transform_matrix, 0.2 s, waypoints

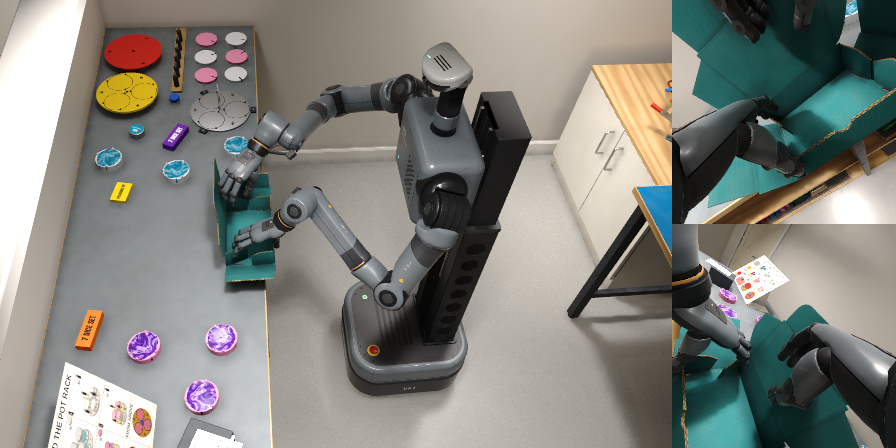R 595 -12 1032, 24 21 -95, 68 66 31, 42, tips 17 17 123, 26 76 124, 6 76 125, -15 76 121. L 530 84 917, -2 0 -100, -100 3 2, 96, tips 23 -14 127, 32 -129 107, 6 -128 109, -20 -129 105. Base. Camera 523 1170 2408, -11 -61 -79, -99 11 5
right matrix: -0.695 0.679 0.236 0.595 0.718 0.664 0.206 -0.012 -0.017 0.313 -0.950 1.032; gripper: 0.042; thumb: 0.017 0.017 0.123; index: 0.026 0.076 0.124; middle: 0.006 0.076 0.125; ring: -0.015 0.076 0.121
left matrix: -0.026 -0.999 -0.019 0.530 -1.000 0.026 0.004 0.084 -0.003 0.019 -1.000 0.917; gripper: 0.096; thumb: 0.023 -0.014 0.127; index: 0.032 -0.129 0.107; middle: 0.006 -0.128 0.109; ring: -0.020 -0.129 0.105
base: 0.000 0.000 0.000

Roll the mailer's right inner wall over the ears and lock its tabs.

right matrix: -0.724 0.660 0.202 0.577 0.690 0.698 0.190 -0.024 -0.015 0.277 -0.961 1.026; index: 0.026 0.075 0.125; ring: -0.016 0.077 0.121
left matrix: -0.028 -0.995 -0.099 0.529 -1.000 0.028 0.002 0.085 0.001 0.099 -0.995 0.901; gripper: 0.084; thumb: 0.023 -0.017 0.127; middle: 0.006 -0.114 0.117; ring: -0.021 -0.129 0.105
